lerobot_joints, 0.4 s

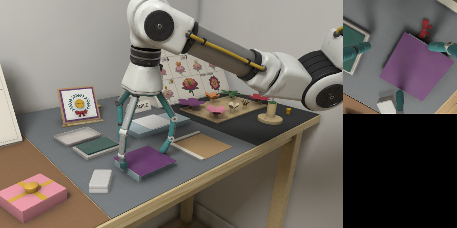R joints 27 3 -53 99 17 -108 -120, 496 44 31, 13 -1 -99, -99 7 -14, 111, tips 0 -62 200, 52 30 199, -55 32 199. Torso joints 455. Base. Camera 44 435 329, 63 -70 -33, -73 -68 4
{"j1.pos": 27.0, "j2.pos": 3.4, "j3.pos": -52.9, "j4.pos": 99.1, "j5.pos": 17.3, "j6.pos": -108.1, "j7.pos": -119.7, "grip.pos": 63, "thumb_x.pos": 0.0, "thumb_y.pos": -61.6, "thumb_z.pos": 199.8, "index_x.pos": 52.4, "index_y.pos": 29.9, "index_z.pos": 199.4, "middle_x.pos": -55.0, "middle_y.pos": 31.7, "middle_z.pos": 199.4, "t1.pos": 454.6, "forward.pos": 0.0, "left.pos": 0.0, "turn_left.pos": 0.0}

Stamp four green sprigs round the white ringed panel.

{"j1.pos": 26.9, "j2.pos": 3.7, "j3.pos": -52.6, "j4.pos": 100.6, "j5.pos": 17.4, "j6.pos": -108.7, "j7.pos": -119.6, "grip.pos": 64, "thumb_x.pos": 0.0, "thumb_y.pos": -61.3, "thumb_z.pos": 199.8, "index_x.pos": 54.9, "index_y.pos": 31.9, "index_z.pos": 199.7, "middle_x.pos": -54.2, "middle_y.pos": 31.8, "middle_z.pos": 199.5, "t1.pos": 454.6, "forward.pos": 0.0, "left.pos": 0.0, "turn_left.pos": 0.0}
